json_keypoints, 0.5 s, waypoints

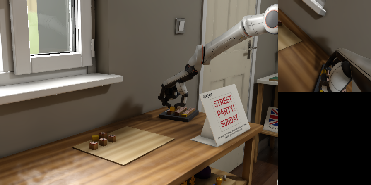R 681 -287 810, -2 3 -100, 100 -5 -3, 7, tips 24 46 155, 25 85 157, 9 64 89, -14 61 80, -31 59 73. Base. Camera 179 1162 1218, 42 -88 -21, -90 -43 1
{"arm": {"points": [684.4, -290.5, 929.9, 668.0, -286.5, 810.3, 694.9, -287.9, 809.6], "thumb": [23.9, 46.4, 154.8], "index": [25.1, 85.3, 157.1], "middle": [8.8, 64.0, 89.4], "ring": [-14.1, 61.3, 79.6], "little": [-31.2, 59.0, 72.7]}, "base": [0.0, 0.0, 0.000]}

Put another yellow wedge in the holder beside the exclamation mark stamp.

{"arm": {"points": [676.4, -315.5, 919.4, 663.1, -313.0, 799.7, 683.0, -313.7, 799.1], "thumb": [25.3, 59.3, 148.8], "index": [27.1, 73.7, 151.4], "middle": [8.8, 64.2, 89.9], "ring": [-14.2, 61.6, 79.0], "little": [-30.6, 59.0, 72.9]}, "base": [0.0, -0.1, 0.000]}
